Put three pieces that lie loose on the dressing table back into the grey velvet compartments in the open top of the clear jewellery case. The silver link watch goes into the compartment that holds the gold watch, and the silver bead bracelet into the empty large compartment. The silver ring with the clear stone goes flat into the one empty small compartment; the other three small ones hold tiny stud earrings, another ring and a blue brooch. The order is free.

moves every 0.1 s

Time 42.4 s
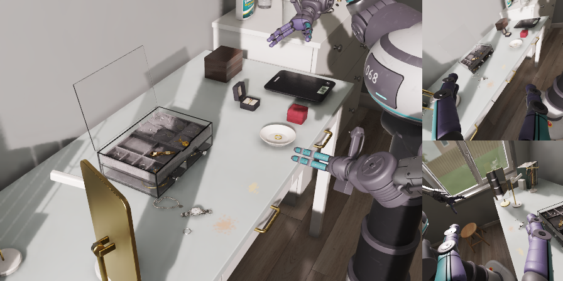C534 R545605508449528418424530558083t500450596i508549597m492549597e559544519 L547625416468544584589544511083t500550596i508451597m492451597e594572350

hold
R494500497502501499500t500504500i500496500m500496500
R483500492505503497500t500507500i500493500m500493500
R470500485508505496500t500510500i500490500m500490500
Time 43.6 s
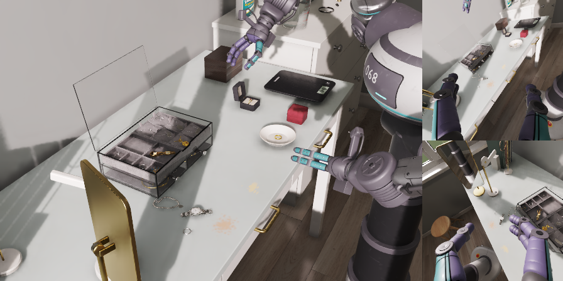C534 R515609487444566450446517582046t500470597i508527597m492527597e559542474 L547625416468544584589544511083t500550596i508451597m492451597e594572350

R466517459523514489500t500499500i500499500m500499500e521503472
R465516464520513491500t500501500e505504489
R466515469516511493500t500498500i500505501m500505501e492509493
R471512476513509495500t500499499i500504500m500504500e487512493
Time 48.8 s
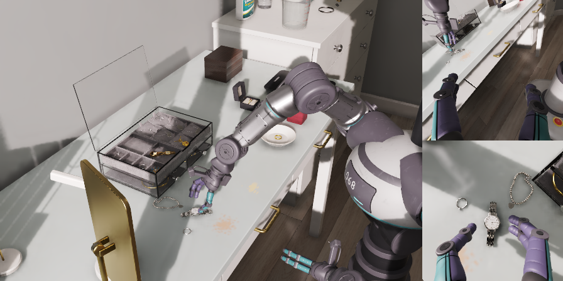C534 R490692466452587494469490595042t500473596i508526596m492526596e551615468 L547688416468544584589544511083t500550596i508451597m492451597e594635350

R497513499
R498510500
R499509500
R499506500
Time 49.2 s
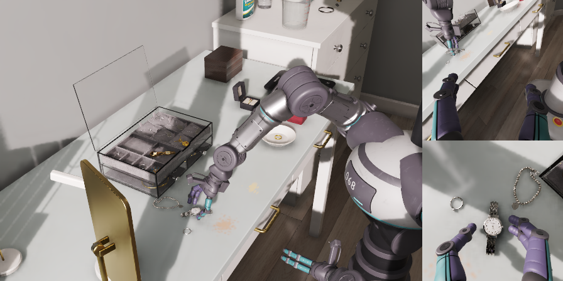C534 R489697466452587494469490595042t500473596i508526596m492526596e548618469 L547688416468544584589544511083t500550596i508451597m492451597e594635350

R500503500
hold
hold
Rt500501500i500499500m500499500
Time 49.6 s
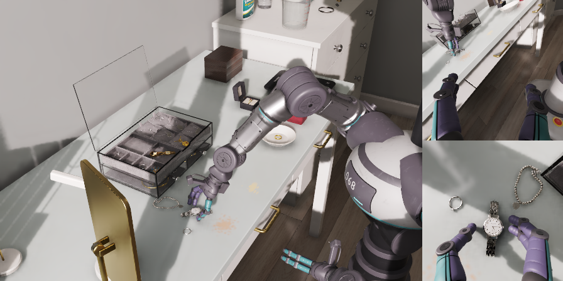C534 R489697466452587494469490595042t500473596i508526596m492526596e547619470 L547688416468544584589544511083t500550596i508451597m492451597e594635350

Rt500505500i500495500m500495500
hold
Rt500505500i500495500m500495500
Rt500505500i500495500m500495500
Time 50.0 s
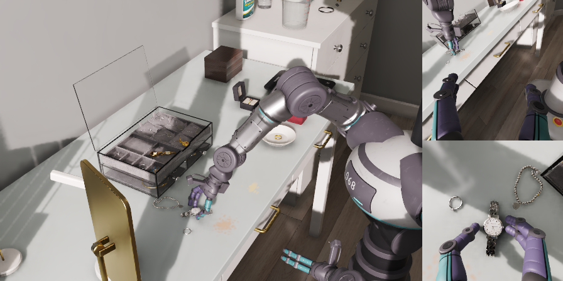C534 R489697466452587494469490595032t500478596i508521597m492521597e547619470 L547688416468544584589544511083t500550596i508451597m492451597e594635350

Rt500505500i500495500m500495500
Rt500505500i500495500m500495500
Rt500505500i500495500m500495500
Rt500505500i500495500m500495500
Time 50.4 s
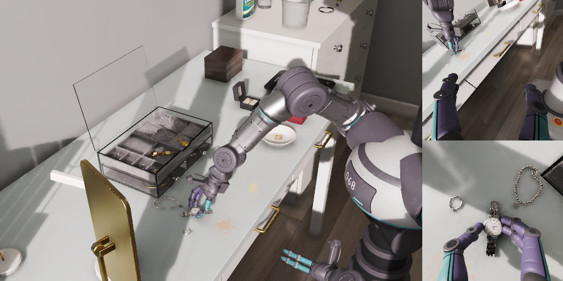C534 R489697466452587494469490595023t500483596i508516597m492517597e547619470 L547688416468544584589544511083t500550596i508451597m492451597e594635350

Rt500500499i500496500m500501500
Rt500499500i500495500
Ri500496500
Ri500495500m500499500
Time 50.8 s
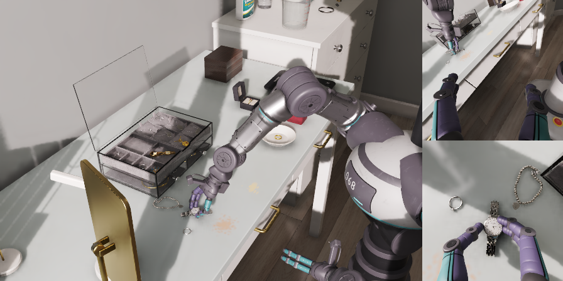C534 R489697466452587494469490595021t500482596i508511597m492518597e547619470 L547688416468544584589544511083t500550596i508451597m492451597e594635350

Rt500501500i500499500m500499500
Rt500505499i500497499m500496499
R500497500m500497499
R500493500m500496499
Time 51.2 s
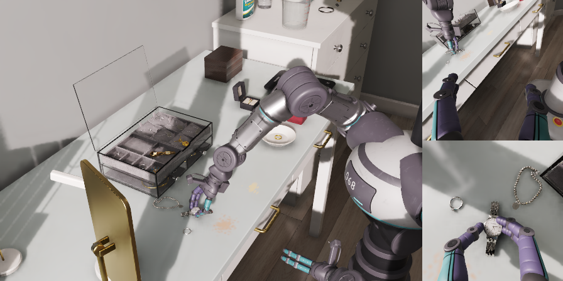C534 R489696466452587494469490595018t500484596i508510596m492517597e547618469 L547688416468544584589544511083t500550596i508451597m492451597e594635350

R500490500t500504499i500497499
R500490500t500504499m500495499
R499486502
R499481503e508492499
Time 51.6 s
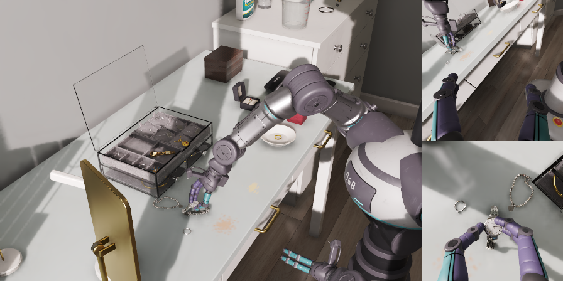C534 R489691466452587494469490595017t500484596i508508596m492517597e550617468 L547688416468544584589544511083t500550596i508451597m492451597e594635350

R498475504e509488503
R497470506e510487505
R497470506e510487506
R498473505e509489506
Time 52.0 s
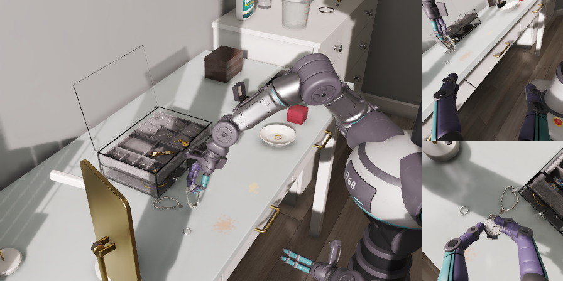C534 R488679468452587494469490595017t500484596i508507596m492517597e554611469 L547688416468544584589544511083t500550596i508451597m492451597e594635350

R498482504
R499492502
hold
hold
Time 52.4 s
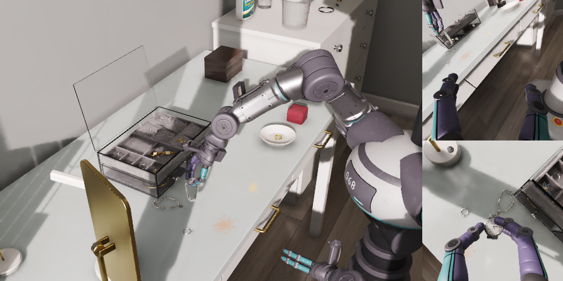C534 R487676469452587494469490595017t500484596i508507596m492517597e556610470 L547688416468544584589544511083t500550596i508451597m492451597e594635350

R498487504e502495505
R495473509e504492509
R491464515e504492511
R487463522500501500500e500495513
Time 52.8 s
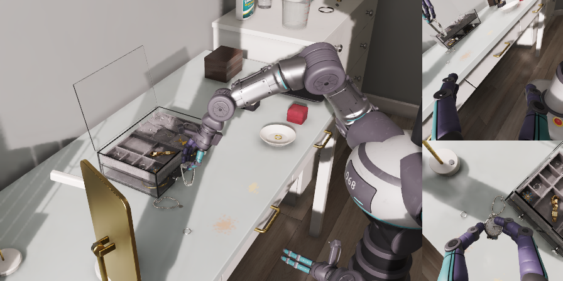C534 R485666473452587494469490595017t500484596i508507596m492517597e557607473 L547688416468544584589544511083t500550596i508451597m492451597e594635350

R481473532500502501500e491499519
R477486540501503501500
R475495543
R475500543500502500500
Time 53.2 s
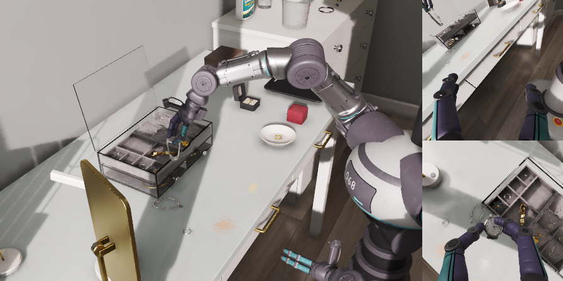C534 R475659491451587496473489596017t500484596i508507596m492517597e551609483 L547688416468544584589544511083t500550596i508451597m492451597e594635350

R476509542500503501500
R478517538500503501500
R485525526
R492529515
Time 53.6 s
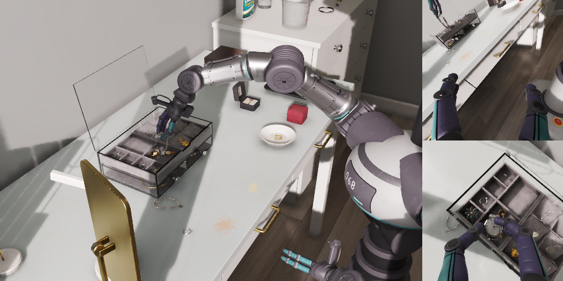C534 R467667505451587497476489596017t500484596i508507596m492517597e542617493 L547688416468544584589544511083t500550596i508451597m492451597e594635350

R496527506
R499523502
R500520500
R500518499
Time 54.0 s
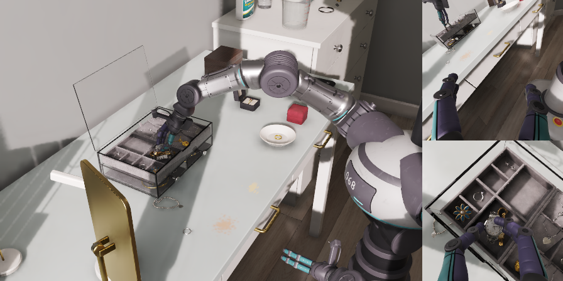C534 R467677506450587497475489596017t500484596i508507596m492517597e539621495 L547688416468544584589544511083t500550596i508451597m492451597e594635350

R501516500
R501513500
R500508500
R500503500
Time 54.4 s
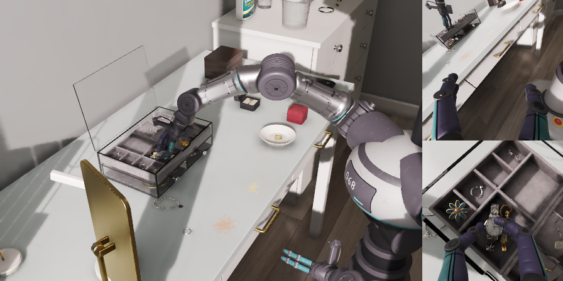C534 R467682506450587497475489596017t500484596i508507596m492517597e538623495 L547688416468544584589544511083t500550596i508451597m492451597e594635350

hold
hold
hold
Rt500503499m500496499
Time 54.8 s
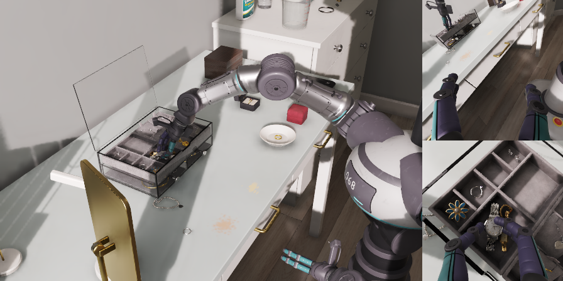C534 R467682506450587497475489596017t500484596i508507596m492517597e538623495 L547688416468544584589544511083t500550596i508451597m492451597e594635350

Rt500501500m500499500
Rt500499500m500501500
Ri500501500
Rt500499500i500502500m500501500
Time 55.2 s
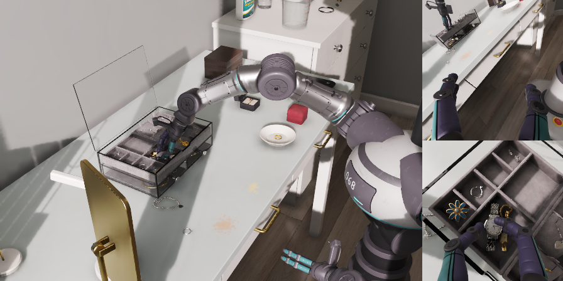C534 R467682506450587497475489596018t500483596i508507596m492518597e538623495 L547688416468544584589544511083t500550596i508451597m492451597e594635350

Rt500498500i500504500m500502500
Rt500495500i500511501m500505500
Rt500494500i500512501m500506500
Rt500496500i500510501m500504500
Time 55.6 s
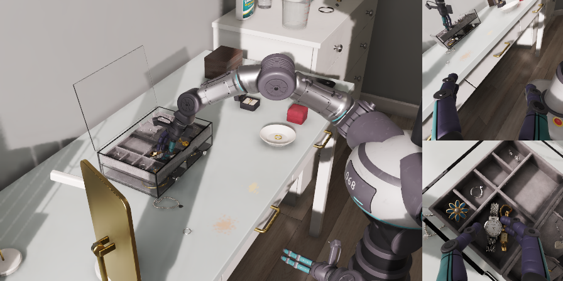C534 R467682506450587497475489596028t500479596i508515596m492521597e538623495 L547688416468544584589544511083t500550596i508451597m492451597e594635350

Ri500506500m500501500
R500499500m500499500
R501494500i500502500
R501488500
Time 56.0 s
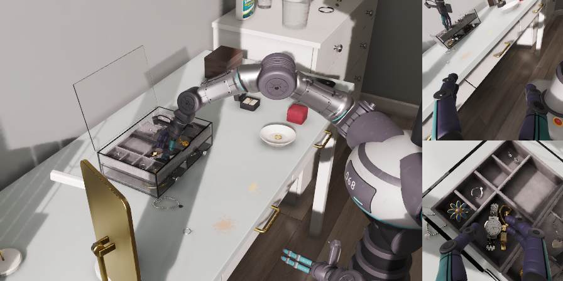C534 R467680506450587497475489596033t500478596i508521597m492522597e538622495 L547688416468544584589544511083t500550596i508451597m492451597e594635350

R501485499
R501484498
R503483494
R504481489
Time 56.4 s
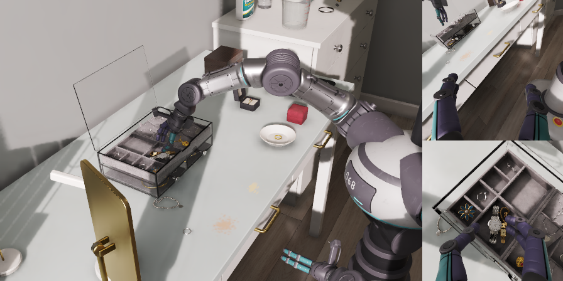C534 R468673504450587497476489596033t500478596i508522597m492522597e540619494 L547688416468544584589544511083t500550596i508451597m492451597e594635350

R505480485
R505481484
R504488490
hold
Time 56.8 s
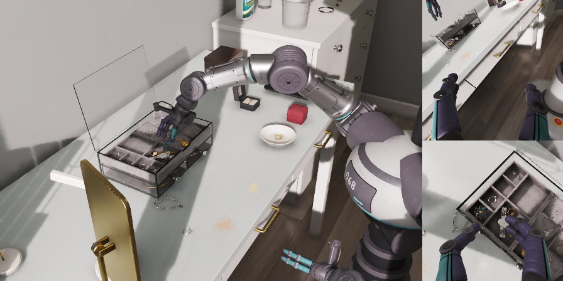C534 R469667499450587497476489596033t500478596i508522597m492522597e543615490 L547688416468544584589544511083t500550596i508451597m492451597e594635350

R500499500
hold
hold
Rt500496501i500504501m500504501
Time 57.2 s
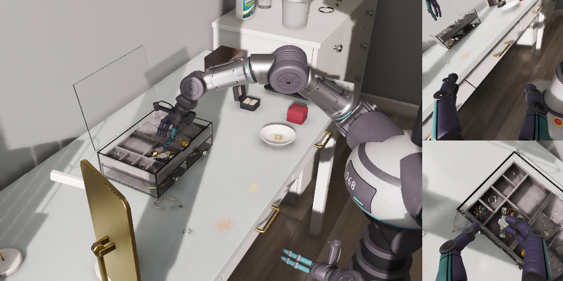C534 R469667499450587497476489596033t500478596i508522597m492522597e543615490 L547688416468544584589544511083t500550596i508451597m492451597e594635350

Rt500487502i500513502m500513502
Rt500480501i500522501m500522501
Rt500478499i500523499m500523499
Rt500483498i500517498m500517498
